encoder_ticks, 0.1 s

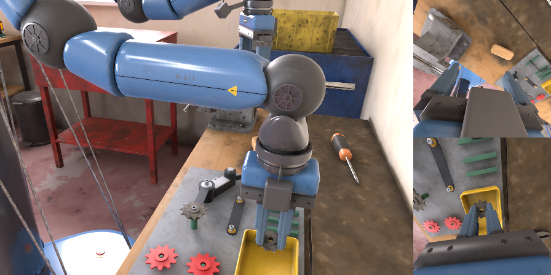R joints 17 28 62 0 -90 85, 578 -367 863, 0 0 -100, 98 -21 0, 20. L joints -19 31 83 0 -113 35, 575 47 1002, 0 0 -100, 29 -96 0, 94. Torso joints 764. Base. Camera 491 -740 1202, -3 89 -45, 100 4 2
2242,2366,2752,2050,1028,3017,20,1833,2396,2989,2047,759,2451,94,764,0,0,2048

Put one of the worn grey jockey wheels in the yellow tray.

2242,2367,2743,2050,1036,3017,0,1833,2396,2989,2047,759,2451,94,764,0,0,2048
